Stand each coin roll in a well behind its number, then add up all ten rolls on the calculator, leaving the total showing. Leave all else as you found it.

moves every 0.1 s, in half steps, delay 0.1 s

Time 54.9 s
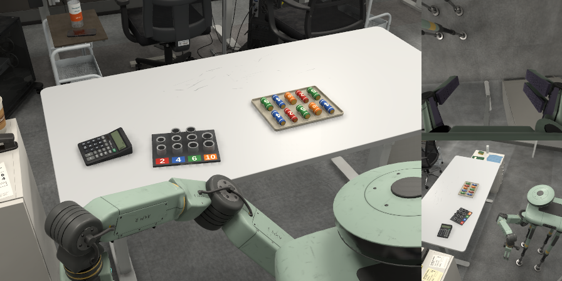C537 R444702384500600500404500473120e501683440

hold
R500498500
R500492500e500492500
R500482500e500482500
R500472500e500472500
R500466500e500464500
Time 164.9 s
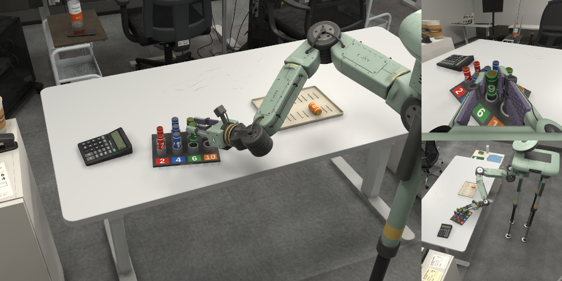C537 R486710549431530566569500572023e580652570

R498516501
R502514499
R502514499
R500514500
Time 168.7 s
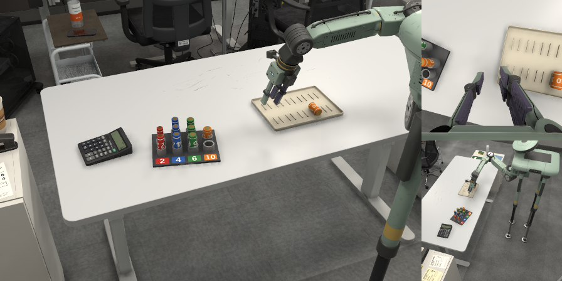C537 R548706585478595521585509552032e651642585

R575510551471508478500e531516497
R577512553471508478500e520516499
R573516551471506478500e511516501
R573518551471506478500e504514502
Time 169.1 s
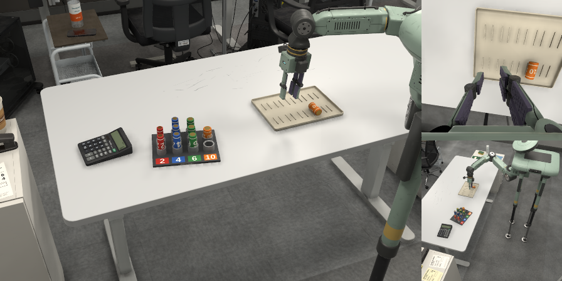C537 R564709596493600499589506545032e658646585

R571520550471508478500
R566522546473508481500
R558526540479506484500
R546528532488502489500e497514503
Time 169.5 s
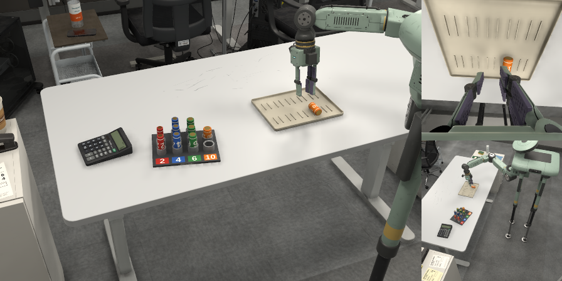C537 R579713607507597477592503539032e658650585

R528526521496500495500
R515520511
R507512505
R501506502502500499500
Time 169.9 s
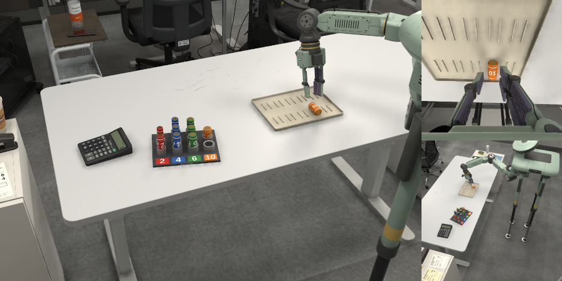C537 R586718612511595470593501538032e658654586

hold
hold
hold
hold
R500516500500502500500
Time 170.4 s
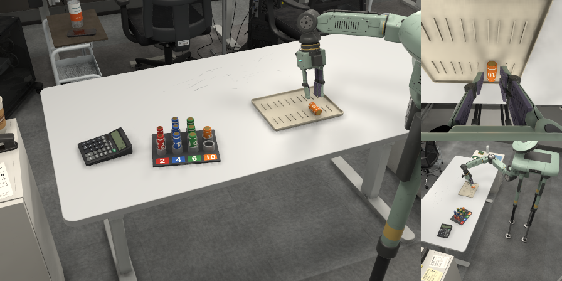C537 R587719612512595471593500538032e658654586

R500532500
R500542500500502500500
R500538500e497512503
R500528500
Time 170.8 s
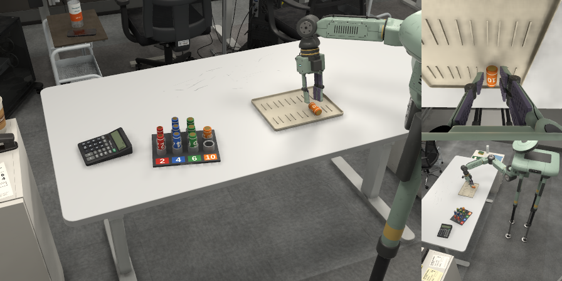C537 R587725612511595471593500537032e658657586

R498518501503500500483
R500510500
R502502499500502500500
hold
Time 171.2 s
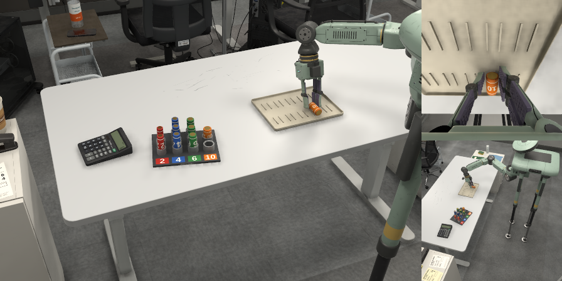C537 R587729612512595472593500537026e658658586

R500500500500500500500
hold
R500498500
R500486500
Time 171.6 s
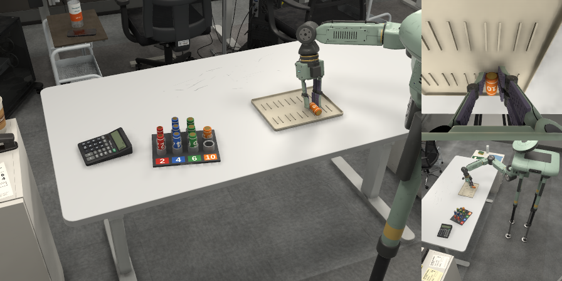C537 R587729612511595471593500536025e658659586

R500468500
R500452500
R499446498e500474497
R499462498e500478497
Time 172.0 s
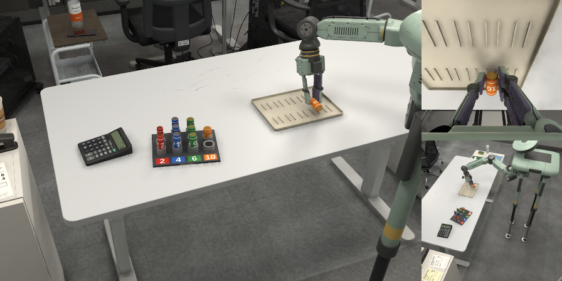C537 R587723612511595472593500536025e659656586

Re497490500
hold
R500500500
R499496498
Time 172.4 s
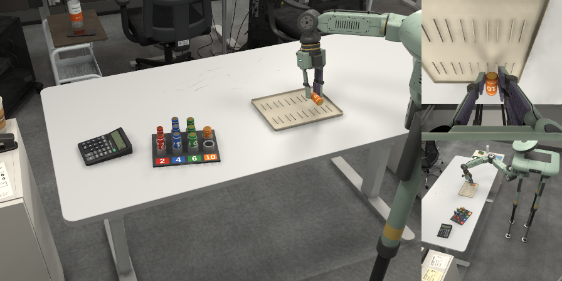C537 R587719612511595471593500536025e659653586

R491480492503498503500
R480462483508498506500
R464456470518496511500e515466490
R451460458526494518500
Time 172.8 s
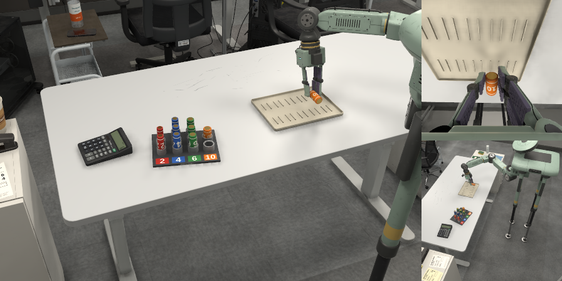C537 R584715610509596474593501537025e660651585

R441468450528492521500
R437476448529492522500
R437482448531492521500e505478493
R437484448530492519500e496474495
